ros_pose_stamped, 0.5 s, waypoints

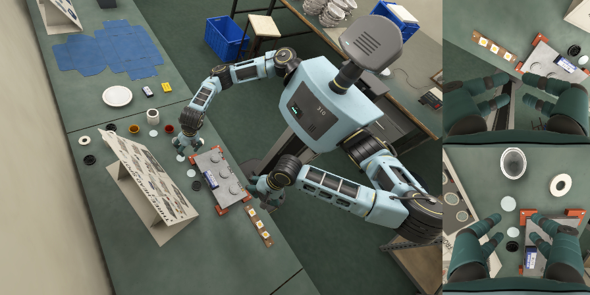R 525 -178 102, 1 1 -100, -100 -1 -1, 46, tips 19 -31 131, 19 31 131, -19 31 131, -19 -31 131. L 406 165 220, 0 0 -100, 52 -85 0, 16, tips 19 15 107, 19 -17 107, -19 -17 107, -19 17 107. Base. Camera 783 243 944, -40 -36 -84, -85 49 19
right_pose: {position: {x: 0.5245, y: -0.1780, z: 0.1023}, orientation: {x: -0.710, y: 0.704, z: 0.001, w: 0.005}}
right_gripper: {position: 0.0456}
right_thumb: {thumb_x: 0.0186, thumb_y: -0.0310, thumb_z: 0.1311}
right_index: {index_x: 0.0186, index_y: 0.0309, index_z: 0.1309}
right_middle: {middle_x: -0.0186, middle_y: 0.0308, middle_z: 0.1309}
right_ring: {ring_x: -0.0186, ring_y: -0.0307, ring_z: 0.1311}
left_pose: {position: {x: 0.4056, y: 0.1646, z: 0.2202}, orientation: {x: -0.963, y: -0.270, z: -0.002, w: 0.002}}
left_gripper: {position: 0.0158}
left_thumb: {thumb_x: 0.0186, thumb_y: 0.0148, thumb_z: 0.1070}
left_index: {index_x: 0.0186, index_y: -0.0173, index_z: 0.1071}
left_middle: {middle_x: -0.0186, middle_y: -0.0173, middle_z: 0.1071}
left_ring: {ring_x: -0.0186, ring_y: 0.0173, ring_z: 0.1071}
base: {forward: 0.0000, left: 0.0000, turn_left: 0.000}

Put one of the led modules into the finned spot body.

right_pose: {position: {x: 0.5247, y: -0.1784, z: 0.1024}, orientation: {x: -0.709, y: 0.705, z: 0.000, w: 0.003}}
right_gripper: {position: 0.0462}
right_thumb: {thumb_x: 0.0186, thumb_y: -0.0321, thumb_z: 0.1312}
right_ring: {ring_x: -0.0186, ring_y: -0.0308, ring_z: 0.1311}
left_pose: {position: {x: 0.3752, y: 0.1895, z: 0.0536}, orientation: {x: -0.925, y: -0.381, z: -0.002, w: -0.002}}
left_gripper: {position: 0.0178}
left_thumb: {thumb_x: 0.0186, thumb_y: 0.0168, thumb_z: 0.1090}
left_index: {index_x: 0.0186, index_y: -0.0171, index_z: 0.1093}
left_middle: {middle_x: -0.0186, middle_y: -0.0171, middle_z: 0.1093}
left_ring: {ring_x: -0.0186, ring_y: 0.0172, ring_z: 0.1093}
base: {forward: 0.0001, left: 0.0000, turn_left: 0.000}
